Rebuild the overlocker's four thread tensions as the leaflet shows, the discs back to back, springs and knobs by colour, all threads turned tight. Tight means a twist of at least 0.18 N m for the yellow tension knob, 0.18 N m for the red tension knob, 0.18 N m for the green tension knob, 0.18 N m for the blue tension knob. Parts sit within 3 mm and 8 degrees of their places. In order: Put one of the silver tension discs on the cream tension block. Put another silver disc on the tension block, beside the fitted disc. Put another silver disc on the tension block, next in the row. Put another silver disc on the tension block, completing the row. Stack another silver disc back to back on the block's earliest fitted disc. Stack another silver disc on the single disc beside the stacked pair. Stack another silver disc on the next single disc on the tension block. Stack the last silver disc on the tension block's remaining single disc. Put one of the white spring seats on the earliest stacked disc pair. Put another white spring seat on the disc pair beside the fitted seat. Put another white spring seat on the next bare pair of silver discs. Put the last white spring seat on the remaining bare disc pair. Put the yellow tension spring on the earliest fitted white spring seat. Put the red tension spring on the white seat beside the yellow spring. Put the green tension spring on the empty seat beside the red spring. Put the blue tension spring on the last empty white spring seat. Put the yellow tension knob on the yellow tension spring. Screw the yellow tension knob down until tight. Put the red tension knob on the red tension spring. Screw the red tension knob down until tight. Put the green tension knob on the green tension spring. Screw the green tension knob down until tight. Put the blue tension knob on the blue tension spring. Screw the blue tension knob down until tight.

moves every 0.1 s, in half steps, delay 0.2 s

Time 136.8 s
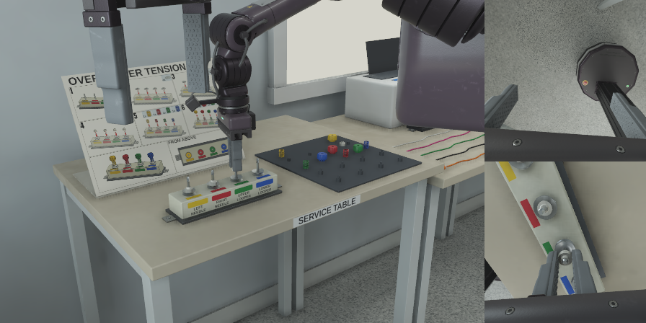C520 R492596505500600500472500596016e552496535 L480524358500600500544500590110e544449317

R504510501
R502510501
R502510501
R502510501
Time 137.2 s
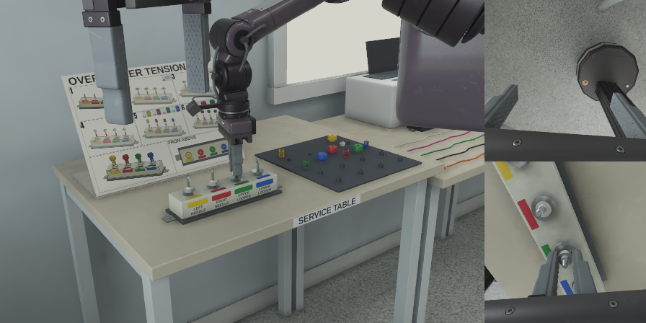C520 R492598505500600500472500596016e552497534 L480524358500600500544500590110e544449317

hold
hold
hold
R502500501501500502513
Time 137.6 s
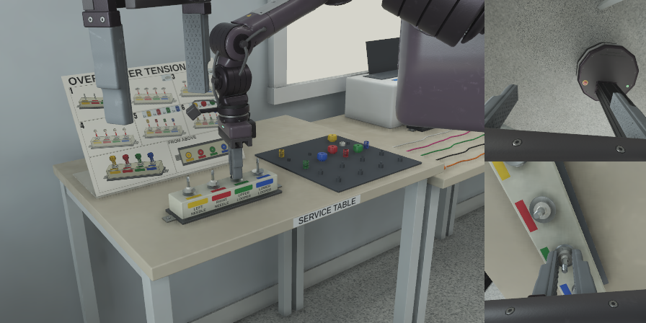C520 R492600505500600500472500596016e551498534 L480524358500600500544500590110e544449317

hold
R502498501500500500500
hold
hold
hold
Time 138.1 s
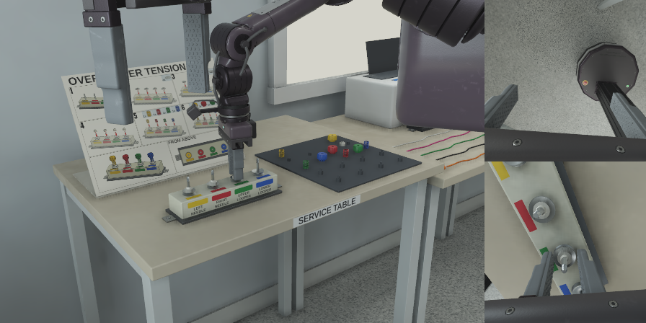C520 R492600505500600500472500596029e551498534 L480524358500600500544500590110e544449317

R504488499
R504468499
R514454512
R533450534e535470521
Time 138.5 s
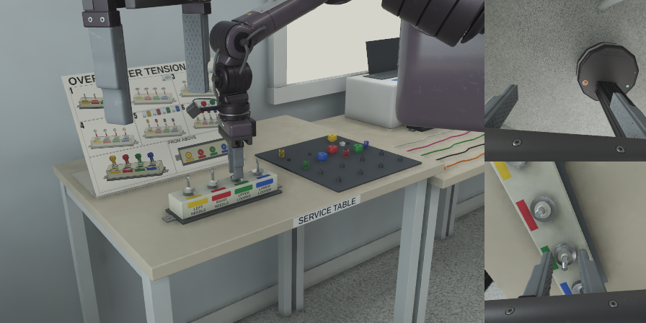C520 R492598505500600500472500596029e552498534 L480524358500600500544500590110e544449317

R553462557e560474534
R568484574e577490540
R577500581e581496534
R577506583
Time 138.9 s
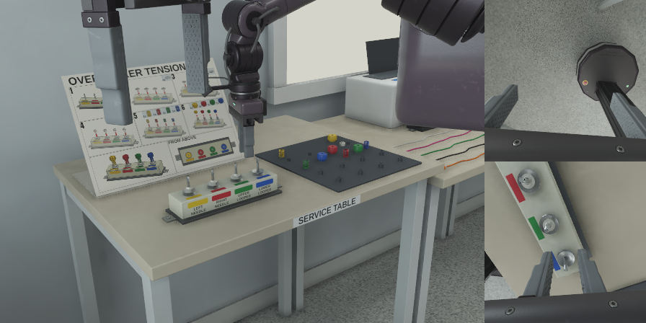C520 R500589514500600500472500596029e561492540 L480524358500600500544500590110e544448317

R575508582
R574510580
R576514580
R574514580e573506507
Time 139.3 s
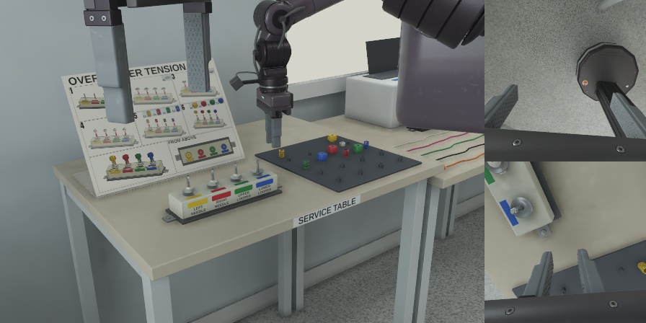C520 R516591532500600500472500596029e580492547 L480524358500600500544500590110e544449317

R575514582e565504501
R575516582
R574516580
R574512580
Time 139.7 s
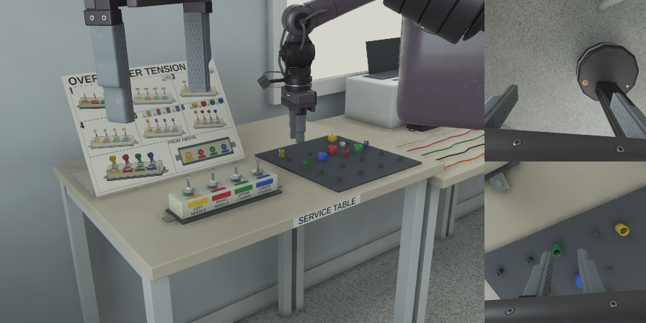C520 R533594551500600500472500596029e598494548 L480524358500600500544500590110e543448317

R576514580
R574514578
R574514578
R574514578
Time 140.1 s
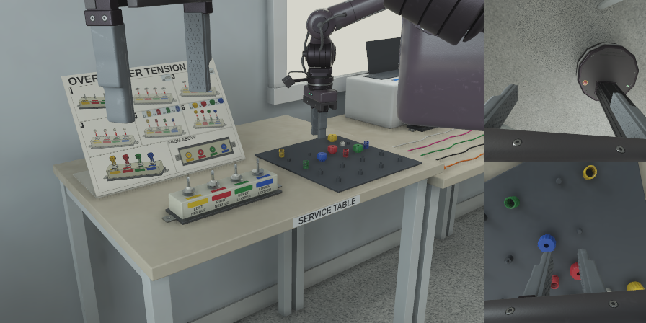C520 R549598569500600500472500596029e611497547 L480524358500600500544500590110e543448317

R568516574
R556518561
R540518542
R521518521
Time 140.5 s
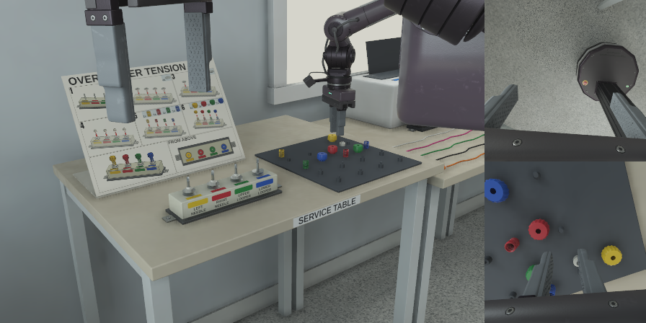C520 R564602586500600500472500596029e617499546 L480524358500600500544500590110e543448317

R509514508
hold
hold
hold
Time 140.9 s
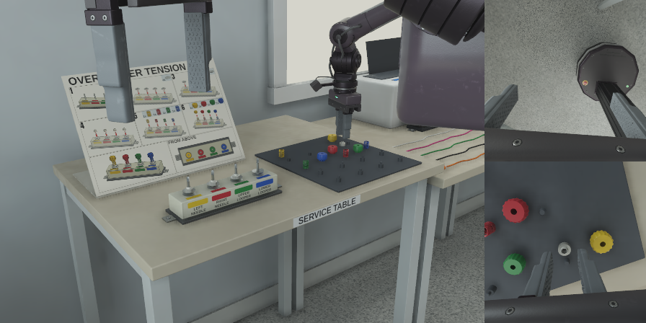C520 R568606591500600500472500596029e616500546 L480524358500600500544500590110e543448317

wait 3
R499498496
R498498494
hold
hold
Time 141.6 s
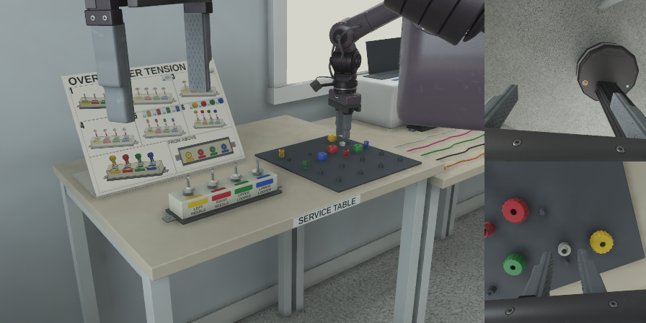C520 R568606591500600500472500596029e616500546 L480524358500600500544500590110e543448317

R501514498
R501528498
R503526497
R501516498
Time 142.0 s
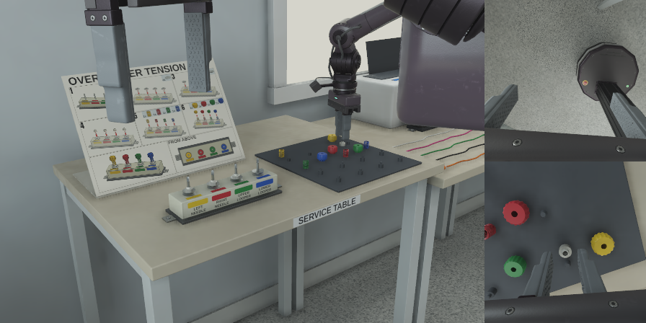C520 R568607590500600500472500596029e615500546 L480524358500600500544500590110e543448317

hold
hold
hold
hold
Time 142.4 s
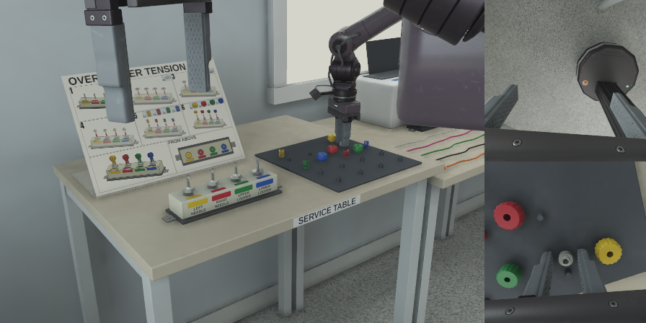C520 R568611590500600500472500596029e613501547 L480524358500600500544500590110e543448317

R502498499500500500471
hold
hold
hold
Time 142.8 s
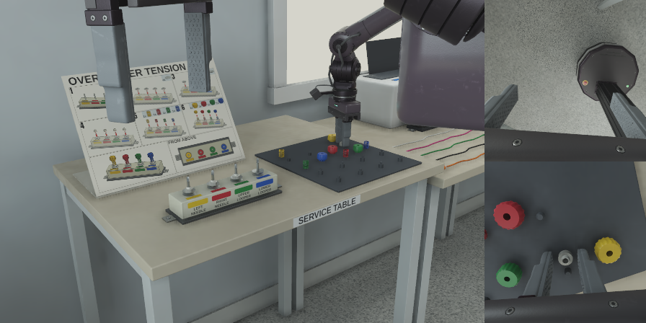C520 R568611590500600500472500596029e613501547 L480524358500600500544500590110e543448317

hold
hold
R501494498
R499478496
R496460493
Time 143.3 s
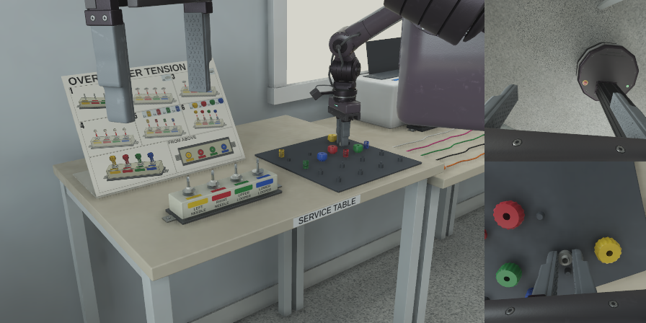C520 R568611590500600500472500596016e613501547 L480524358500600500544500590110e543448317

R479452473
R462454449
R443464429
R434476419
